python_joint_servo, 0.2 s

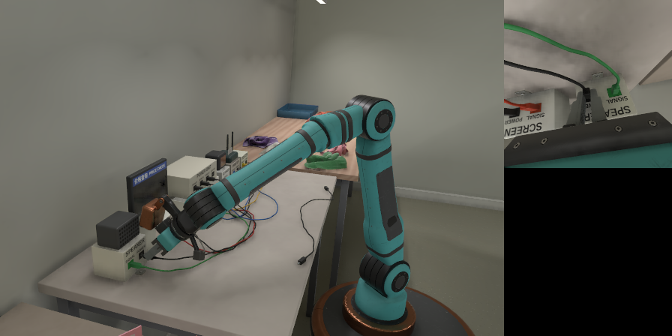R joints -63 13 103 -50 40 78, 518 668 49, 67 23 -71, -32 95 1, 11. Camera -219 1263 602, 54 -78 -31, -81 -58 4
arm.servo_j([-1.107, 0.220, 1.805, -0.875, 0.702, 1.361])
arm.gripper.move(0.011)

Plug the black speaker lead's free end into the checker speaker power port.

arm.servo_j([-1.099, 0.227, 1.795, -0.872, 0.698, 1.351])
arm.gripper.move(0.000)
